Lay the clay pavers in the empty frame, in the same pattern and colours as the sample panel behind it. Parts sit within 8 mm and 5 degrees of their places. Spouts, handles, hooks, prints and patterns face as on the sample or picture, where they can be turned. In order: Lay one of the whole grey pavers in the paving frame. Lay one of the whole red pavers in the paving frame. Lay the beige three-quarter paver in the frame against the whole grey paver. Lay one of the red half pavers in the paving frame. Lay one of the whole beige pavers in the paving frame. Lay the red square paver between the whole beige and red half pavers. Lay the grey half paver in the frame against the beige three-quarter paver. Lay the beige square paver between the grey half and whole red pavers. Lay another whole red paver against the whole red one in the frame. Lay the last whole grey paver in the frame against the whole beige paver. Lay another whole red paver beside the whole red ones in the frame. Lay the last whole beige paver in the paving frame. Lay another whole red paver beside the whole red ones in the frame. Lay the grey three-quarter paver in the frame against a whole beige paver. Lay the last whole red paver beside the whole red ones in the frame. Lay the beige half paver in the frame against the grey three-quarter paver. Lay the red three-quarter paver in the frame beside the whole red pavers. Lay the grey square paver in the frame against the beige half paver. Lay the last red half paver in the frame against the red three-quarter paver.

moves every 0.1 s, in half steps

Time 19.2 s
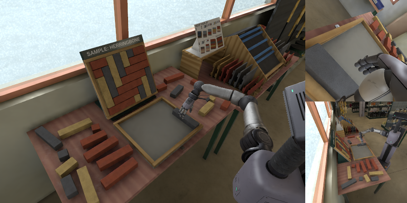C541 R569712458501600499426500433074t512496604i518582605m503582605r490583602e641662432

R428466460500526500500
R405474446500534500500
R388482436500540500500
R381490428500544500500
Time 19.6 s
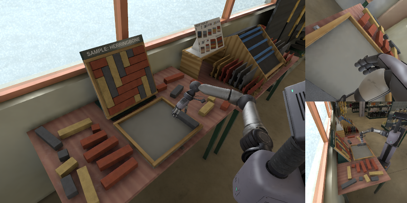C541 R556708451501600499416501445073t512496605i518583605m503582605r490583602e638661432

R377494421500546502500
R380496417502546502500
R380498413502548502500
R383498410502548502500
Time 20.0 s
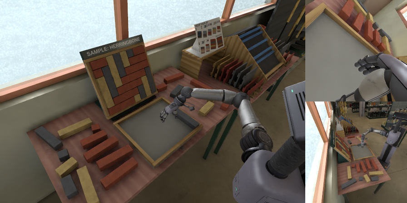C541 R537708440501600500405501467073t512496605i518583605m503582605r490583602e630658434

R385498406500548502500
R389498402500548502500e408482499
R392498399500550502500e400482492
R396498395500550502500e389478483
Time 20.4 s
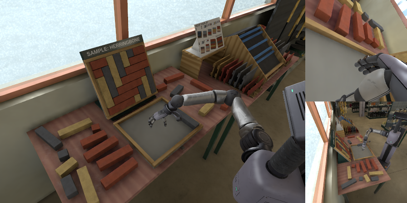C541 R519708425501600500400501493073t512496605i518583605m503582605r490583602e615655434

R396498393500550504500e382476474
R400496391502550504500e377476463
R403496388502550502500
R407498386500550502500
